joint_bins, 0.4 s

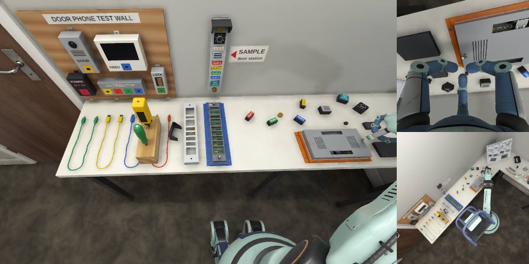R joints 53 42 79 19 47 -115, 380 -479 88, 16 -2 -99, 62 78 8, 17, tips 0 -19 132, 13 7 132, -13 8 132. Torso joints 249. Base. Camera 42 209 682, 52 -1 -85, -1 -100 0

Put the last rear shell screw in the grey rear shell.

128 128 128 128 128 128 32 128 128 129 131 130 130 123 130 130 128 128 128 128
